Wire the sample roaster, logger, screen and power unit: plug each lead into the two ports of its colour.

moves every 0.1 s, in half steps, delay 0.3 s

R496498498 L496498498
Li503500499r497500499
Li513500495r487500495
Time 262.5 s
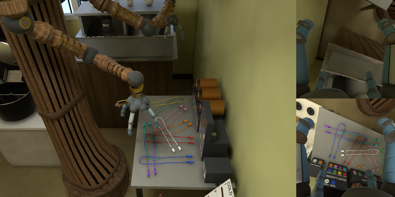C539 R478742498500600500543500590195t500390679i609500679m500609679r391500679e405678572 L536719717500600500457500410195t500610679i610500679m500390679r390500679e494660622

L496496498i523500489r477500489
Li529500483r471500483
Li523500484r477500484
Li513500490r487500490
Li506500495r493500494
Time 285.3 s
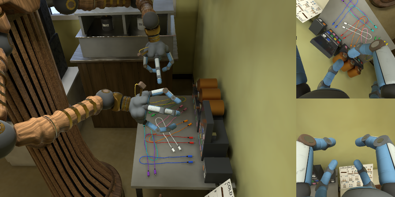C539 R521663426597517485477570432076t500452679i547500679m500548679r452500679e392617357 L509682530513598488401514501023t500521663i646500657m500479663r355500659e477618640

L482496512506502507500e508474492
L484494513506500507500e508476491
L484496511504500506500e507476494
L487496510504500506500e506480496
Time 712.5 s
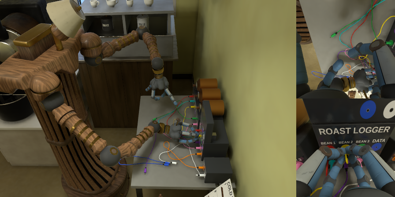C539 R567803519597519488478569432006t500490677i512497678m503516678r488503678e439758448 L512779588506599492572501569023t500521663i644500659m500479663r354500658e480700694

Rt500524479i460503464m497459464r540497463 L483454493502520501500
R501502498t500495495i494503490m496492489r506497489 L474462491502536501500
Rt500470502i528503501m497525500r472497500 L466484488504550502500e508498492
Rt500464503i536504502m497534502r464498502 L466506488504560502500e511508490
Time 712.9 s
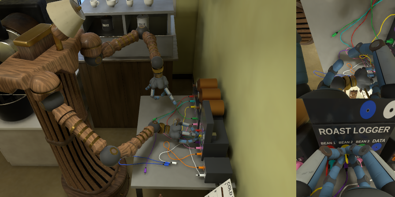C539 R567803519597519488478569431006t500490677i512497678m503516678r488503678e439758448 L511775588506600492575501566023t500521663i644500659m500479663r354500658e480698694

Rt500466504i539505504m498538505r461500504 L468522488504564502500e513514484
R491498500t500486501i520501502m499518502r470500501 L467528490504564502500e514520482
R487496499i505500500m500504500r480500499 L467526490504564502500e514522487
R480494500t500501500 L470524489504564500500e517516481
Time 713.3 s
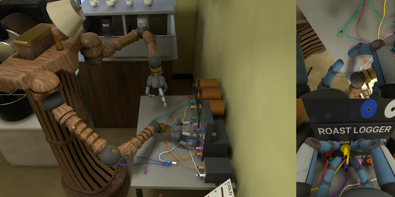C539 R568804519597520488477569431060t500459679i538499678m500539678r463500678e439758448 L504773586502600493595500532023t500521663i644500659m500479663r354500658e481697693

R471494503i497500500r495500500 L472526490504564500500e516512483
R458492501t500501500r500500501 L470528489503564499500
R450478500t500501500r504500501 L472528490503564499500
R436462501501498498500r507500501 L470536489503564497500
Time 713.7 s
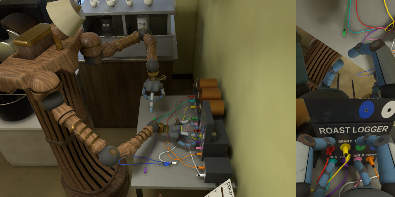C539 R565803520597520488477569431078t500451679i549500679m500549679r439500678e439758447 L498780584499600496598501483023t500521663i644500659m500479663r354500658e484700690

R426448501501494498500r508500500 L470546489503562497500e517520477
R415442494500488500500r509500500e462468438 L469578491503552497500e516536479
R408444486500482500500r507500500e448456428 L474606491501540498500e513560480
R405452478501480498500e436454422 L481604494501522498500e511562485
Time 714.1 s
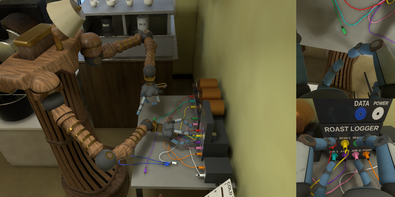C539 R553797520598519489479569431076t500452679i548500679m500548678r444500679e434758441 L492788582499600499578500438023t500521663i644500659m500479663r354500658e486704686

R401466477501478498500 L490582498e504552491
R404466476501480498500 L496542498
R410468476501484498500 L496512498
R433476484501488498500
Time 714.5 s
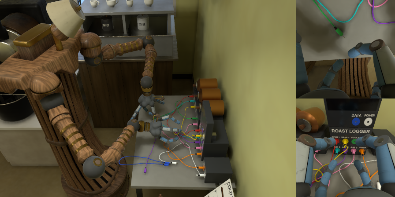C539 R533787517598519502488570429076t500452679i548500679m500548678r451500679e423750426 L488809581499600501560501420023t500521663i644500659m500479663r354500658e489714682

R458486491
R481494494
R494498499500498500500
hold
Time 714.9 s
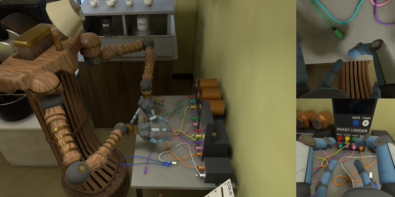C539 R516781514597518513496570429076t500452679i548500679m500548678r452500679e409742412 L487812581500600501561501421023t500521663i644500659m500479663r354500658e489718681

hold
L506504502500502500500
L514514504
L524530506498506499500
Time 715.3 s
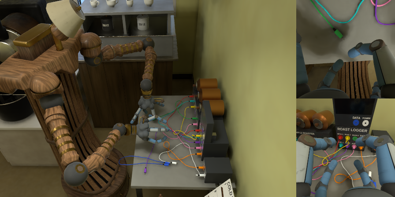C539 R515781513597518514497570429076t500452679i548500679m500548678r452500679e407741411 L488812581500600501561501421023t500521663i644500659m500479663r354500658e489718681

L529542508498510499500
L525546507498510499500
L516542503498506499500
L506534502
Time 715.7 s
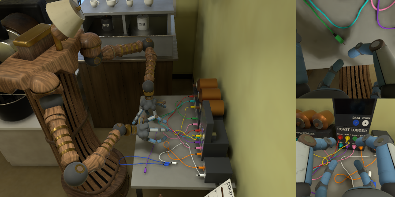C539 R515781513597518514497570429076t500452679i548500679m500548678r452500679e407741411 L492817581500600500558500419023t500521663i644500659m500479663r354500658e489720682

L500526500
L497520501
L498514499
L498508499500502500500
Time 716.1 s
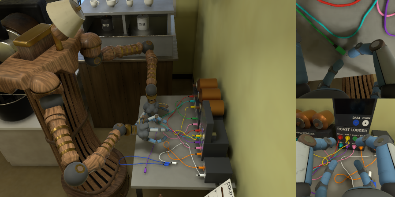C539 R515781513597518514497570429076t500452679i548500679m500548678r452500679e407741411 L495826582500600499555500416023t500521663i644500659m500479663r354500658e488724682

L498504499
hold
hold
hold
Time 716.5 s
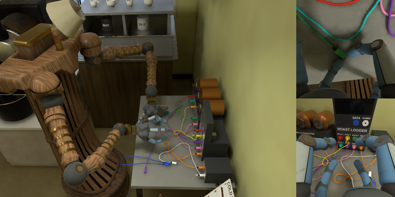C539 R515781513597518514497570429076t500452679i548500679m500548678r452500679e407741411 L495829582499600499554500416023t500521663i644500659m500479663r354500658e488727682

R482498486 Lt500495500i502500498m500505500
R465496470
R445494450 Lt500495500
R433494438 Lt500495500m500505500
R435494439e406476461 L498496499t500495500m500505500
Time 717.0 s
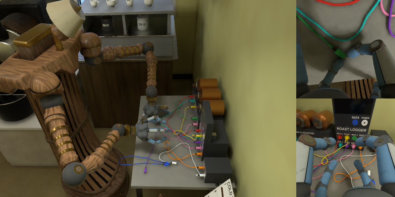C539 R513781511597518514497570429076t500452679i548500679m500548678r452500679e405741410 L495829582499600499554500416019t500519663i644500660m500481663r354500658e488727681

R446494448 L498492499t500495500m500505500
R468498469 L499484497t500495500m500505500
R488498488 L498478495t500495496i502500498m500508494r501500501
R496500498 L495474482t500486487i499500501m500522480r504500503
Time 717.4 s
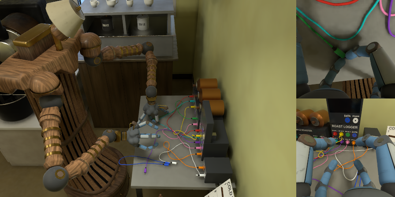C539 R500780499597518514497570429076t500452679i548500679m500548678r452500679e387736402 L495829582499600499554500416007t500513663i643500660m500486663r354500658e488727682

L491472466t500478477i496500504m500533463r507500506
L487476440t500479480i492500506m500530468r508500506
L481482418t500503504i505500496m500497505r496500497
R498498499 L478486404t500501505m500500505
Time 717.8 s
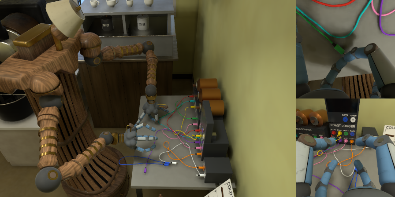C539 R497780496597518514497570429076t500452679i548500679m500548678r452500679e380734400 L494824579499600499554500416000t500507659i642500661m500493658r357500660e489725680

L477480401t500499504
L481454418t500496497i502500498m500506496r499500499e533484418
L488428442498496499500t500490491i495500504m500515488r506500505
L494422473497474501500t500494495i489500509m500509493r510500508
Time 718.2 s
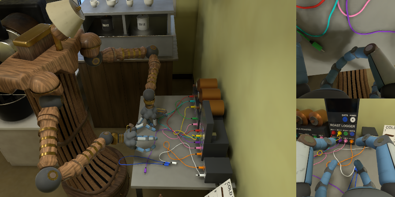C539 R497779496597518514497570429076t500452679i548500679m500548678r452500679e380734400 L491820560499600500554500416000t500509663i644500660m500492662r355500659e497726665

L497452497497472501500t500499499i489500509m500502499r511500508
Li496500503r505500504
Lt500499499i501500499m500501499r498500498
Li504500497r494500495
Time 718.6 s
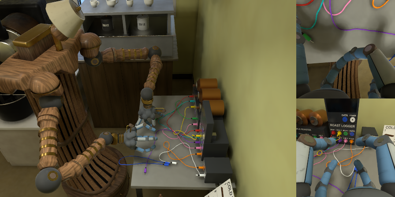C539 R497779495597518514497570429076t500452679i548500679m500548678r452500679e380734400 L489806550499600499564500423000t500507662i635500667m500493662r365500667e502722653

Lr494500495
R498498504 L498498504t500499498r497500498
R508498512 L497496516t500504499i503500497m500497499
R520500524 L496494533500502500500t500510500i508500494m500490500r488500491
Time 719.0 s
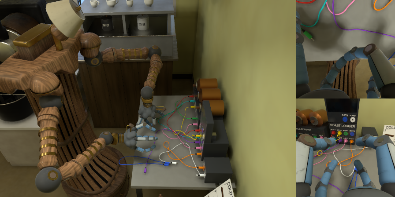C539 R497779496597518514497570429076t500452679i548500679m500548678r452500679e380734400 L489806550499600499565499424000t500508663i634500667m500492662r370500670e502721653

R538502543 L498494560500508500500t500513501i510500491m500486501r490500492
R552502555498500499500 L497492582501512498500r493500494
R558502562 L497492597501512498500r494500494
R553502558499502497500 L496500601502512501500r493500494e457480588
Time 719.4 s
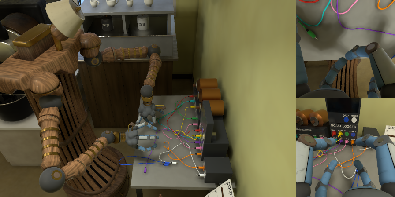C539 R500780499597518514497570429076t500452679i548500679m500548678r452500679e384735401 L489805555499600499564499423008t500515662i640500663m500487662r364500666e501721657

R537500544 L494518589502510501500
R522500525 L495534567502506501500m500501500
R507500509 L497536538t500499500
R500498500 L496528514
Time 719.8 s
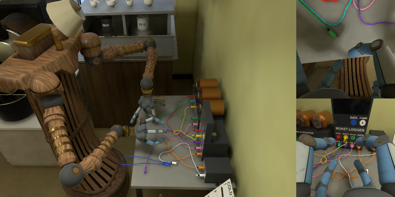C539 R512781511598517513497570428076t500452679i548500679m500548678r452500679e402740409 L489805575500600499556499417025t500522663i645500657m500478663r355500658e493717676

L497514501
hold
hold
L500500500
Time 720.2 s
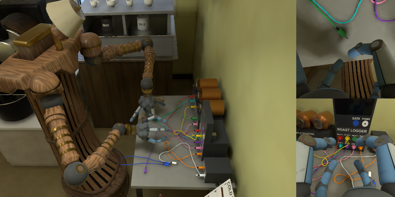C539 R514781513598517513497570428076t500452679i548500679m500548678r452500679e407742411 L488812583500600500555500416023t500521663i646500657m500479663r354500657e487719685

L505504498
L515512496501502498500
L527526494
L535538494500504500500
L530544496
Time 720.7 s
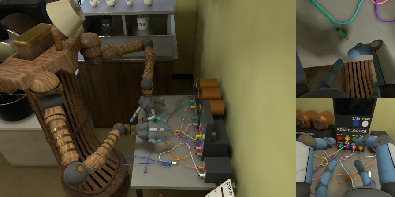C539 R514781513598517513497570428076t500452679i548500679m500548678r452500679e407742411 L489813582500600500555500417023t500521663i646500657m500479663r354500657e487720684

L518544499
L507536499499500497500
L501526498
L498520499
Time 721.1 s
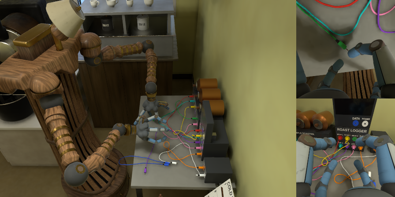C539 R514781513598517513497570428076t500452679i548500679m500548678r452500679e407742411 L496821581499600500553501415023t500521663i646500657m500479663r354500657e488724682

L498514499
L497508501
L497504501
L497502501
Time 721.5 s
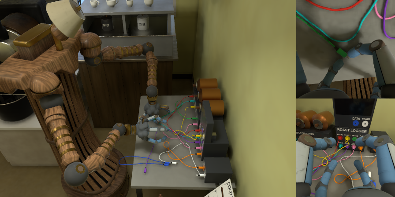C539 R514781513598517513497570428076t500452679i548500679m500548678r452500679e407742411 L497828581500600500553500415023t500521663i646500657m500479663r354500657e488728681

hold
hold
R482498486 L498498499t500497500m500503500
R465496470 Lt500495500m500505500
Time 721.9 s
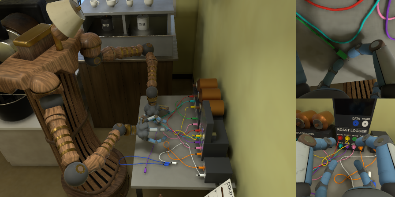C539 R514781513598517513497570428076t500452679i548500679m500548678r452500679e407742411 L497829581500600500553500415023t500521663i646500657m500479663r354500657e488729681

R447494451e430486465 Lt500495500m500505500
R435494439 Lt500495500m500505500
R435494439 L498494499t500495500m500505500
R443494449 L498490499t500495500m500505500
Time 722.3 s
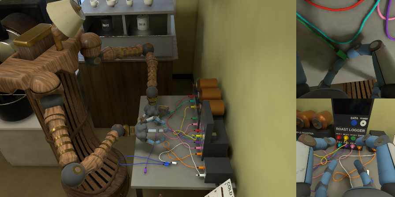C539 R511780510598517513497570428076t500452679i548500679m500548678r452500679e402741409 L497829581500600500553500415018t500518663i646500657m500481663r354500657e488729681

R466498468 L499484497t500495500m500505500
R488500488 L496478494t500499499m500502499
R498498499 L495474481t500490491i498500502m500516486r503500503
L494472465t500481481i496500504m500529470r506500506
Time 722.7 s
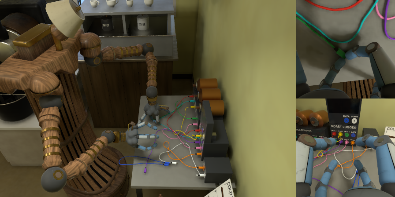C539 R498779498598517513498570428076t500452679i548500679m500548678r452500679e383735401 L497828581500600500553500415007t500513663i646500657m500486664r354500657e488728681

L486478442t500475474i493500506m500536459r508500506
L481484418i492500506r508500506
L478484404t500474474i492500506m500537459r508500506e544506403
L477478401i492500506r508500506
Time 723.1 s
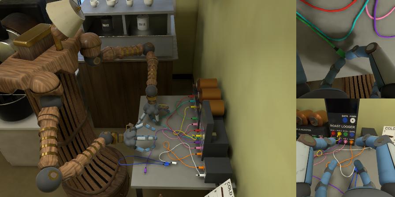C539 R497779496598517513497570428076t500452679i548500679m500548678r452500679e381734400 L496823577500600500553500415006t500512664i644500659m500486664r356500659e491727677

L481452418i492500505r508500505
L485428443500496500500i492500505r508500505
R497498503 L493422475497476501500i492500505r508500505
L501432498497452503500i492500505r508500505
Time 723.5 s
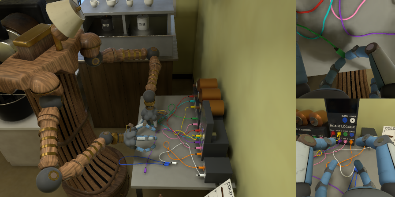C539 R497779496598517513497570428076t500452679i548500679m500548678r452500679e381734400 L492819557500600500553500415006t500512664i635500666m500486664r366500667e499728658

L510448513497436503500i492500505r508500504e495490522
L516462518497432503500i491500504e492498529
L517472521495432502500e488504532
L518476523495432502500i495500502r504500501e487506536
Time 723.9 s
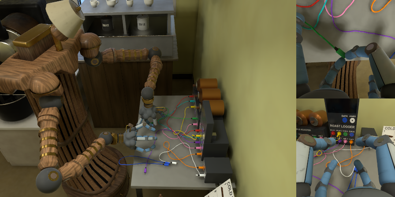C539 R496779496598517513497570428076t500452679i548500679m500548678r452500679e381734400 L491804549500600500568500427006t500512664i625500672m500486664r376500673e502723653

L520482524495432502500e486510533
L520488524495432502500e485512529
L518492523496432500500
L519492521496432498500
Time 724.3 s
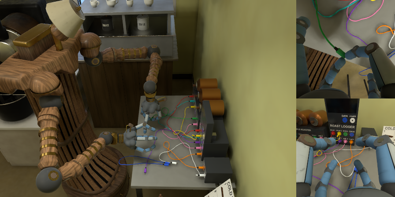C539 R497779496598517513497570428076t500452679i548500679m500548678r452500679e381734400 L495797553499600496596499470006t500512664i616500676m500486664r382500676e499723660

L519494521496432498500
L518494523496432498500e488512523
L518494523496432498500e489510521
L519494521497432497500e491512516
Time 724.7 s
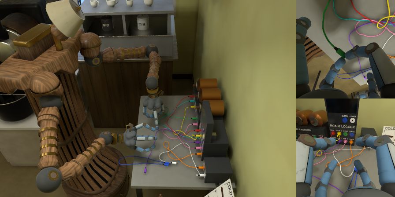C539 R497779496598517513497570428076t500452679i548500679m500548678r452500679e381734400 L499795557502600492597500522006t500512664i615500677m500486664r385500677e496726667

L520496519497432497500e492516508
R497500503 L517496521497432497500e493514506
R492506509500494500500 L517494521498432495500e496510505
R484514521501488498500 L519494521500432496500
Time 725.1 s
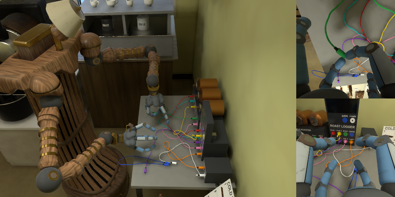C539 R497779496598517513497570428076t500452679i548500679m500548678r452500679e381734400 L504794562508599492573500568006t500512664i615500677m500486664r385500677e493728672

R474528541502480496500 L519494521500432496500
R467542562502470494500 L521494522501432494500
R472550584503464493500 L521494522501432494500e505502489
R482554601503462493500e512562523 L523494523500432496500e512468492
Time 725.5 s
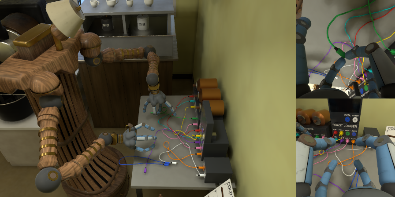C539 R495781498597517517501570428076t500452679i548500679m500548678r452500679e380735400 L509793567514599496529500596006t500512664i615500677m500486664r385500677e492731673

R495556613502460494500e530568531 L526496526502430496500e514458493
R500556620502460494500e542570538 L529498530502432494500e515450491
R502554616504462495500 L532504531502436496500e509466495
R502550607504464495500 L532508531502444496500e503490497
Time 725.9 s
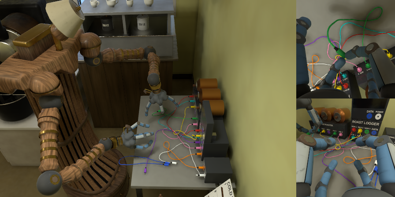C539 R490791516591511540521571433076t500452679i548500679m500548678r452500679e378746403 L514792572518598504477500597006t500512664i615500677m500486664r385500677e492730672

R502538581502474496500 L522518525503466499500
R503522554501484498500 L512524514
R502510525500490500500 L502516505501498498500
R499502508
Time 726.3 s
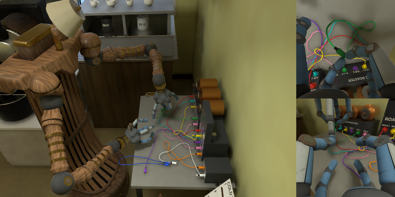C539 R490803541577506564542571443076t500452679i548500679m500548678r452500679e387762412 L521793579516598514434500575006t500512664i615500677m500486664r385500677e494724672

hold
hold
hold
hold
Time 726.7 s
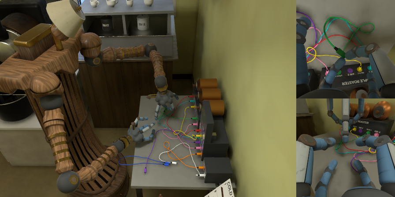C539 R490806549571505570547571447076t500452679i548500679m500548678r452500679e390766416 L523797581516597516430500571006t500512664i615500677m500486664r385500677e494726672

R500498500
R499496502
R499496502
hold
hold
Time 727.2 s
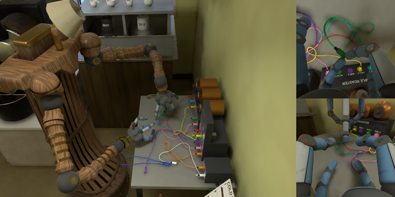C539 R490806549571506570547571447076t500452679i548500679m500548678r452500679e390765415 L523797581516597516430500572006t500512664i615500677m500486664r385500677e494726672

hold
R504500506501500498500t500505500i495500500m500496500r505500500
R512500512503500497500
R527500523508498492500t500505500i495500500m500496500
R537502531512498488500t500505500i495500500m500496500r505500500
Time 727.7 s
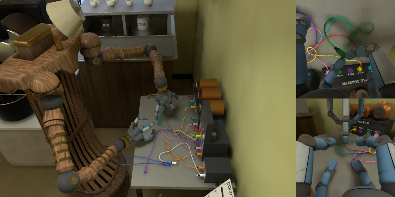C539 R490806549571506570547571447076t500452679i548500679m500548678r452500679e391765415 L523796581516597516430500572006t500512664i615500677m500486664r385500677e494726672

R542500538515498485500t500505500i495500500m500496500r504500500
R543498541516496483500t500505500i495500500m500496500r505500500
R543496541516496483500t500505500i495500500m500496500r505500500
R543492541515496485500t500505500i495500500m500496500r505500500
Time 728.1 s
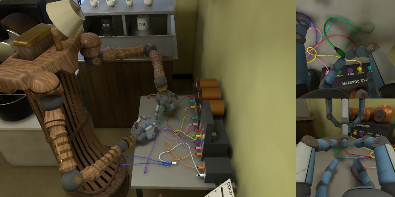C539 R496806554570498571551571451066t500458679i542500679m500544678r457500679e394771421 L523796581516597516430500572006t500512664i615500677m500486664r385500677e494726672

R541488542511498490500t500505500i495500500m500496500r505500500
R539484541507500494500t500505500i495500500m500496500r505500500
R536484537t500505500i495500500m500496500r505500500
R533484534t500505500i495500500m500496500r505500500
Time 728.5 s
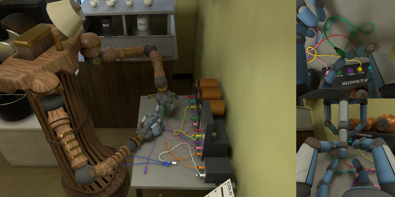C539 R506805563567481572561569462054t500465679i536500679m500539678r463500679e409774431 L523797581516597516430500572006t500512664i615500677m500486664r385500677e494726672

R525484528t500505500i495500500m500496500r505500500
R517486521t500505500i495500500m500496500r505500500
R512490512t500505500i495500500m500496500r505500500
R509492510501500498500t500505500i495500500m500496500r505500500
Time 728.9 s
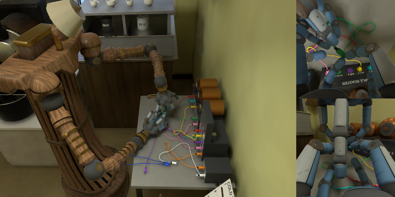C539 R515802571566477572563569464043t500471679i531500679m500535679r469500679e417776440 L523796581516597516430500572006t500512664i615500677m500486664r385500677e494726672

R504494506t500505500i494500500m500496500r505500500
R501496503t500505500i494500500m500496500r505500500
R499496502t500505500i494500500m500496500r505500500
Rt500501500i494500500m500495501r506500500
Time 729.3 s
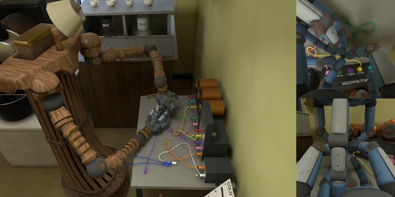C539 R518799575566476572563569464033t500478679i525500679m500530679r474500679e420777443 L523797581516597516430500572006t500512664i615500677m500486664r385500677e494726672

Ri494500499m500495500r506500499
Ri493500500m500495500r506500500
Rt500499500i494500500m500494500r506500500
Ri499500500m500495500r505500500
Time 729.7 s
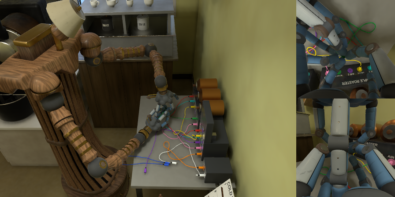C539 R519799576566476571563569465024t500482679i519500680m500526679r480500679e420777444 L523797581516597516430500572006t500512664i615500677m500486664r385500677e494726672

Rm500494499r501500499
Rm500494499
R498498499m500494500 Lt500479480m500530472
Rm500495500 Lt500492494m500512492
